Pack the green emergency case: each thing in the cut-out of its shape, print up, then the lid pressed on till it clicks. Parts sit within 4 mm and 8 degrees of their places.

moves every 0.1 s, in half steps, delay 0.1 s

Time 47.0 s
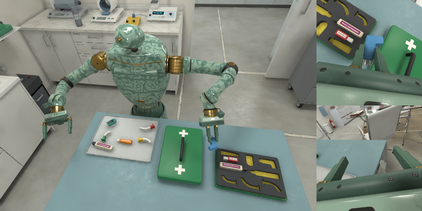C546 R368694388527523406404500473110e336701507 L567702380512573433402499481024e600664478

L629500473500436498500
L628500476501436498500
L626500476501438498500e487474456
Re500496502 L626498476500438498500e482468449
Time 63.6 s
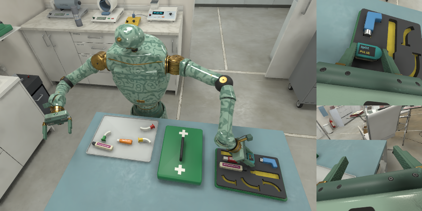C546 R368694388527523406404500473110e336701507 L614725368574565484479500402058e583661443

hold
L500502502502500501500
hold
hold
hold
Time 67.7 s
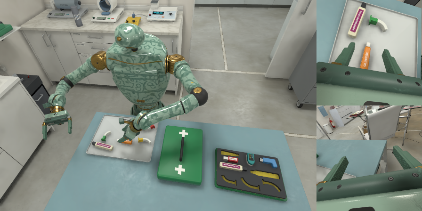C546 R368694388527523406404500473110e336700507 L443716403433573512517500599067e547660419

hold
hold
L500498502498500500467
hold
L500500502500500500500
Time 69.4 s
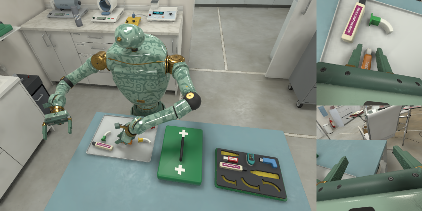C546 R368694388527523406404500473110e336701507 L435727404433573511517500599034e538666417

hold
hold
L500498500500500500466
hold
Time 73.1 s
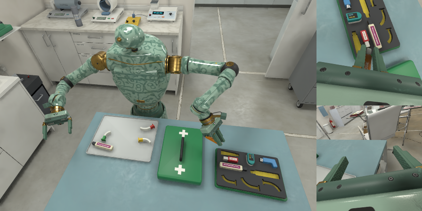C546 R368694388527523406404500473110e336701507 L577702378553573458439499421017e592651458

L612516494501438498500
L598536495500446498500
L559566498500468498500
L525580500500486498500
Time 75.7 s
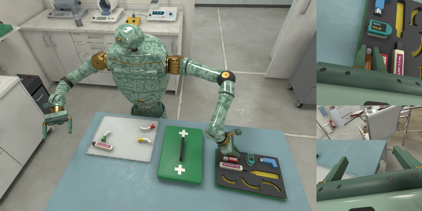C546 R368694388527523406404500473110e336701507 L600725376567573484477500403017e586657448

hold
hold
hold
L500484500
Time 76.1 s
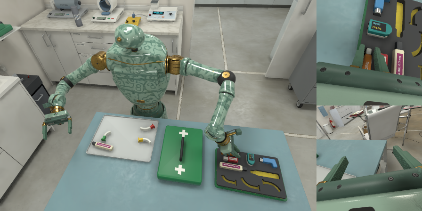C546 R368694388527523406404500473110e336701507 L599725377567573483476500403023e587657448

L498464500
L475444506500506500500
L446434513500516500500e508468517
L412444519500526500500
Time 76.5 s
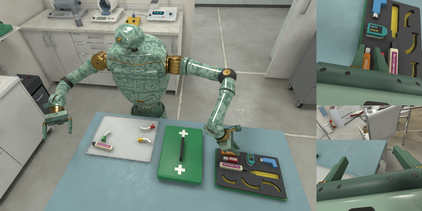C546 R368694388527523406404500473110e336701507 L596717377566573481473500404023e588655450

L386462523500532500500
L373478526502536500500
L369482527502538500500
L367482528500540500500
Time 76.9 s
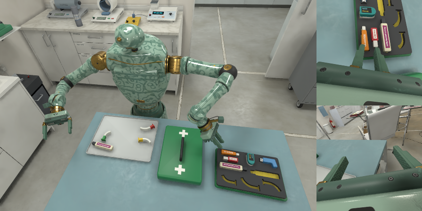C546 R368694388527523406404500473110e336701507 L572710382560573466451500413023e588650452

L367482528500538502500e470468470
L367484528502538501500
L365486528502538501500
L365490530500540502500
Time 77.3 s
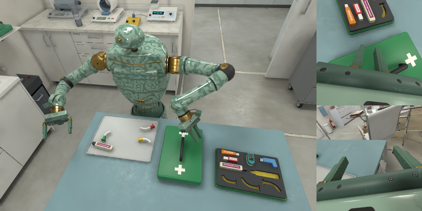C546 R368694388527523406404500473110e336701507 L545706388548573451428500430023e582644445

L366492532500540502500
L363496531500540500500
L361500531500540500500
L361502531502540501500
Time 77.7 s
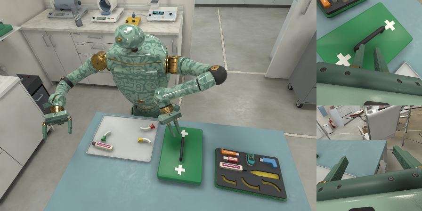C546 R368694388527523406404500473110e336701507 L517705395533572439412500453023e568640434

L362504533502540501500e400488452
L362508533500540502500e392484460
L360512533500540502500e385486468
L362514533502540501500e393498474
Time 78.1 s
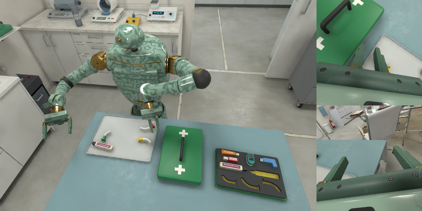C546 R368694388527523406404500473110e336701507 L488706401515572433402501479023e547637424

L362516533502540501500e390494485
L362518535500540502500e389496494
L363520537500540502500
L363522539500540502500
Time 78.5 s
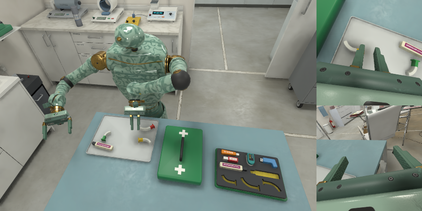C546 R368694388527523406404500473110e336701507 L460709408496573431400501507023e523635421

L363522537500540502500e405512508
L369520536500538502500e409510516
L377518536502536501500e425520514
L402514528502530501500
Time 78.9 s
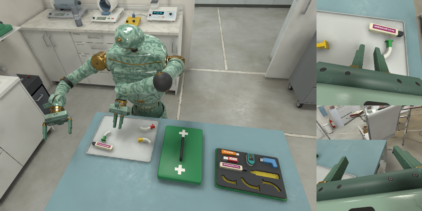C546 R367694388527523406404500473110e336701507 L432714415479573435406502533023e503638423

L429512521501522504500
L456508515501514504500
L476504510500508502500
L489500505
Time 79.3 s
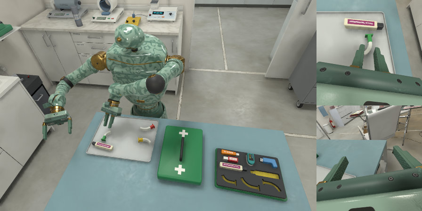C546 R368694388527523406404500473110e336701507 L419716419469573439411500546023e494643424

hold
hold
hold
L495506487500500500511
L488516474
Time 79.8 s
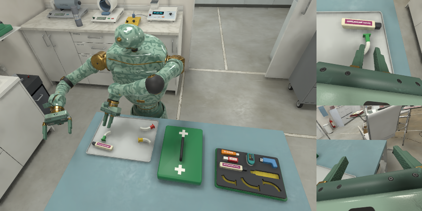C546 R368694388527523406404500473110e336701507 L418716419469573440411500546023e494643424

L486530468500498500500
L485540473
L492538483
L499530494
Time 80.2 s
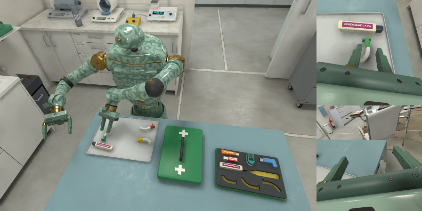C546 R368694388527523406404500473110e336701507 L415722414469573439411500546034e492649424

L500520500
L500512500
hold
hold
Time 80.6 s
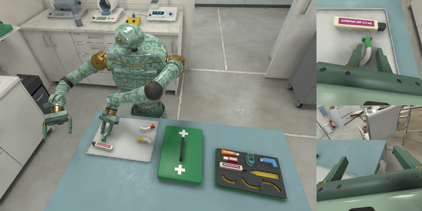C546 R368694388527523406404500473110e336701507 L415727413469573439411500546034e491653423

L500500502
hold
hold
hold
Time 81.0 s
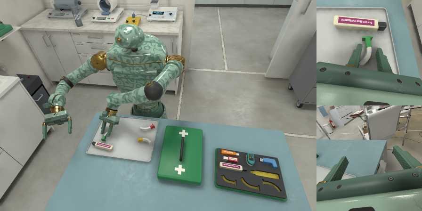C546 R368694388527523406404500473110e336701507 L415728413469573439411500546034e491653423

L500498500500500500466
hold
hold
hold
L500488502
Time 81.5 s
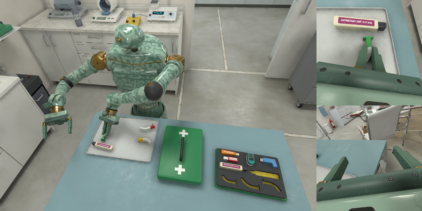C546 R368694388527523406404500473110e336701507 L415728413469573439411500546013e491653423

L500470502
L500442502
L502416500
L519404491500494500500
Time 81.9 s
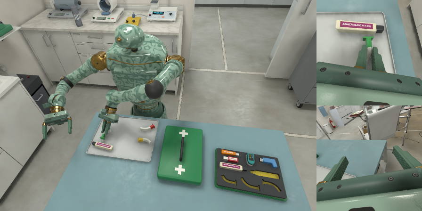C546 R368694388527523406404500473110e336701507 L415721413469573439411500546013e493649423

L548408478500486500500
L582430464500478500500e564442499
L608462452500472500500
L621486446500468498500
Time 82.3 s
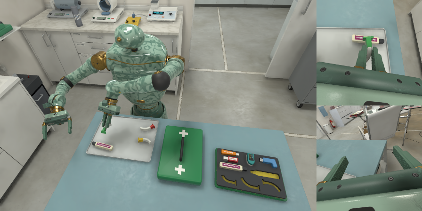C546 R368694388527523406404500472110e336701507 L424703409474573437407500538013e503636424

L626498443500466498500
L627500445500466498500
L627502445500466500500
L627502445500466500500e584494507
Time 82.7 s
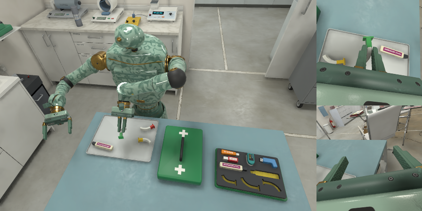C546 R368694388527523406404500472110e336701507 L449701397489573433401500516013e521633422

L627502445500466498500
L627500447500466498500
L627500447500466498500
L628502449500466500500
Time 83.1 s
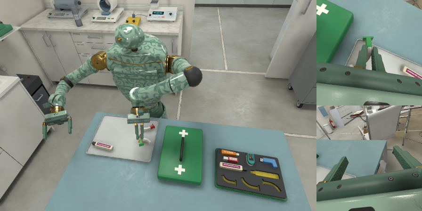C546 R368694388527523406404500472110e336701507 L475701385505573432400500492013e539632424

L626502449500466500500
L626500449500466498500e559506523
L625500447500466498500e555506524
L626500449500466498500e551510523
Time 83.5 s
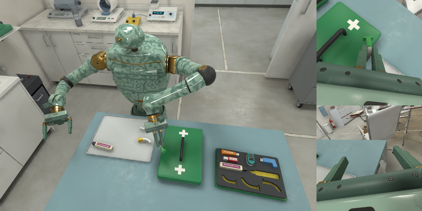C546 R368694388527523406404500472110e336701507 L502702374521573435405500469013e555634428

L626500449500466500500e546512522
L624500450500466500500
L624498450500468498500
L624500452500468498500
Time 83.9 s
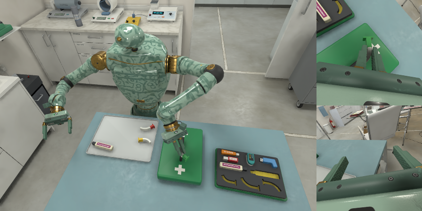C546 R368694388527523406404500473110e336701507 L527702363536574443415500447013e564637433

L624500452498466499500
L624500452498466499500
L622498452500468498500
L620506453500468498500
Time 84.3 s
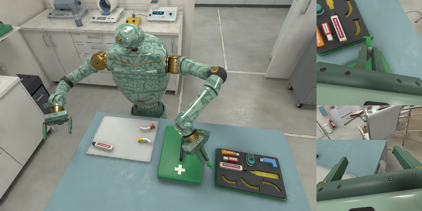C546 R368694388527523406404500473110e336701507 L553702352549574453431500428013e569641434

L618518453498468499500
L594542463498476499500
L553572479498486499500
L517580494e485540481
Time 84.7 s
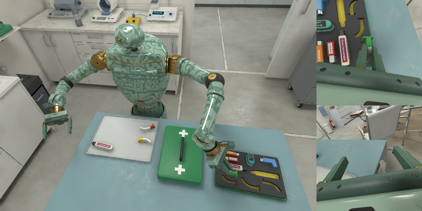C546 R368694388527523406404500473110e336701507 L577706343558574465448500415013e566649430

L502564500
L498540500
L498522500
L500512500
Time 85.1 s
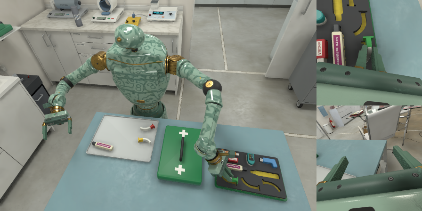C546 R368694388527523406404500473110e336701507 L579720342559573465450500414013e564655427

hold
hold
L499498502
hold
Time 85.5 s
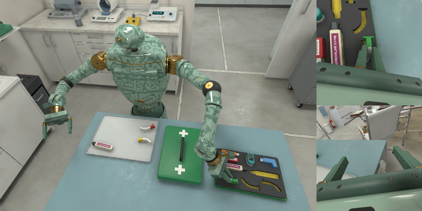C546 R368694388527523406404500473110e336701507 L579721342559573465450499414013e563656427

hold
L500500502500498500500
L500502502500496500500
L500504502500494500500
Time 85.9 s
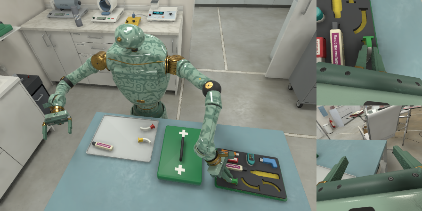C546 R368694388527523406404500473110e336701507 L579721342559573466450500413013e563656427

L500506500
L500508500
L500508502
L500508502
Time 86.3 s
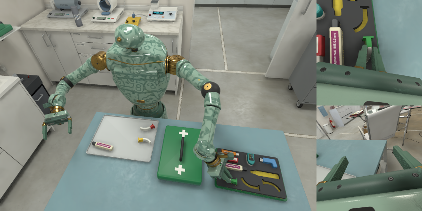C546 R368694388527523406404500473110e336701507 L579723342560573467452500412013e562658426

L500508502
L500508500
L500506500
L500504502
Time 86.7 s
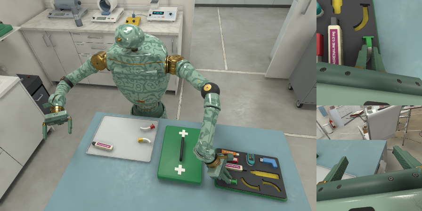C546 R368694388527523406404500473110e336701507 L579725342560573467452500412013e562659426

L500502502
hold
hold
L502502500500500500521
hold
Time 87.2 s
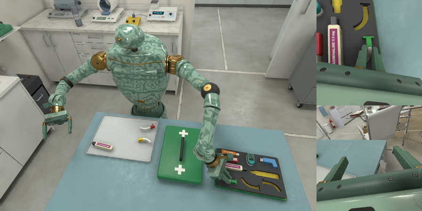C546 R368694388527523406404500473110e336701507 L579725342560573467452500412013e562659426

hold
L503502503
L503492503
L502472501
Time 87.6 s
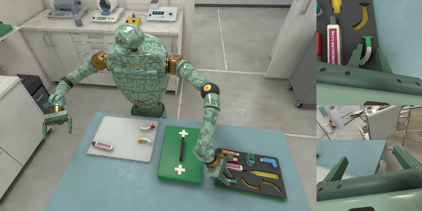C546 R368694388527523406404500473110e336701507 L579725342560573467452500412033e562659426

L484450504500510500500
L453438511500524500500
L424446518500540500500
L403466523500552500500
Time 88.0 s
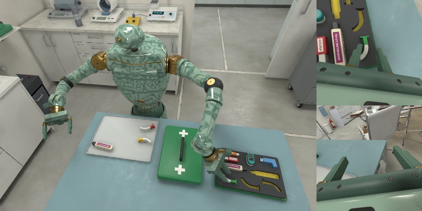C546 R368694388527523406404500473110e336701507 L573715343556573460442499418034e565653429

L389484525500560500500
L381490526500562502500
L379492529502562501500e519490518
L380492531500562500500e511486514
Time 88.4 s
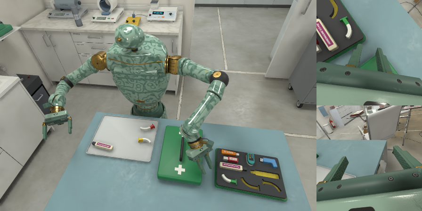C546 R368694388527523406404500472110e336701507 L550712349534573441414500450034e572648435

L380494531500562500500
L378496531500562502500
L378496533500564502500
L379498535500564502500e495502495
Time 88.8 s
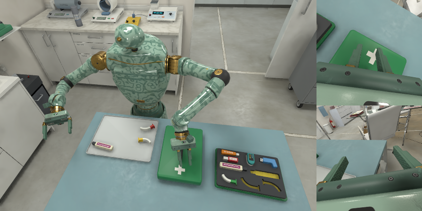C546 R368694388527523406404500473110e336701507 L524711355506573432400500492034e574646437

L379498537500562502500e487494491
L377500538500564500500
L378502539500564500500
L380504539502564501500
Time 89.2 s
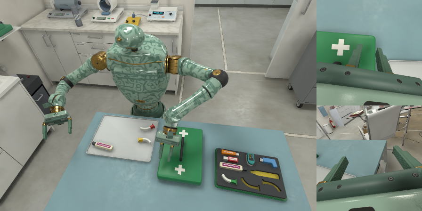C546 R368694388527523406404500473110e336701507 L499710363476573436407501536034e571646435

L380504541500564502500e461490474
L380504541500564502500e452490470
L381504543500564502500e443490468
L383506544500562502500e436498466
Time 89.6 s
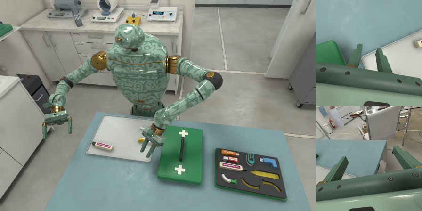C546 R368694388527523406404500473110e336701507 L475711372450574454432500574034e563645429

L383506544500562502500e434514464
L383510544500564500500e436538464
L385510544500564500500
L386510546500564502500
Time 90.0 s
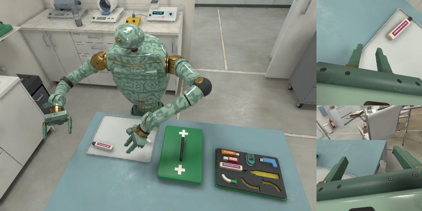C546 R368694388527523406404500473110e336701507 L451713381436574481471500596034e550647422

L390508547501560504500
L398508545500558502500
L416506536499548502500
L439504527499536502500
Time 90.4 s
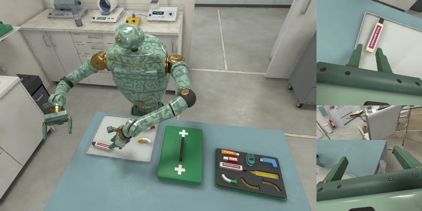C546 R368694388527523406404500473110e336701507 L428715390433574510514500599034e532660416

L463502517499522502500
L480502511500512500500
L491500504500506500500
hold
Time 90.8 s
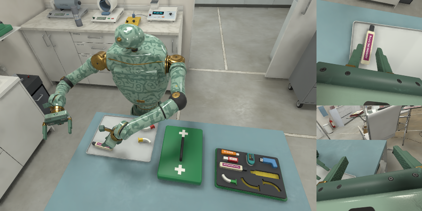C546 R368694388527523406404500473110e336701507 L421716393435573520529500596034e521664416

hold
hold
hold
L487506505500500500508
L473516508
